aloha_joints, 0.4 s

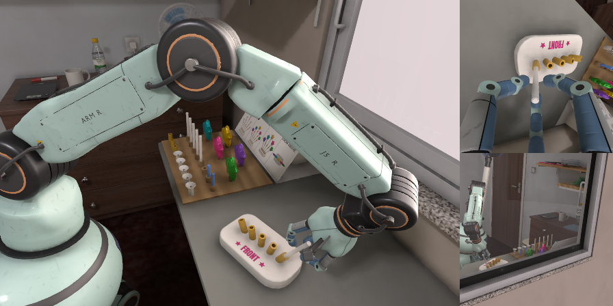R joints 62 48 76 24 77 -125, 285 -426 134, 7 45 -89, 61 68 40, 25, tips 0 -20 146, 18 10 147, -18 10 146. Torso joints 258. Base. Camera -148 -546 652, 66 51 -56, 62 -78 3
[1.076, 0.842, 1.319, 0.421, 1.336, -2.181, 0.18, 0.000, -0.020, 0.146, 0.018, 0.010, 0.147, -0.018, 0.010, 0.146, 0.258, 0.000, 0.000, 0.000]

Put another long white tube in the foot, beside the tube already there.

[1.096, 0.795, 1.246, 0.394, 1.428, -2.130, 0.18, 0.000, -0.021, 0.146, 0.018, 0.010, 0.147, -0.018, 0.010, 0.146, 0.258, 0.000, 0.000, 0.000]
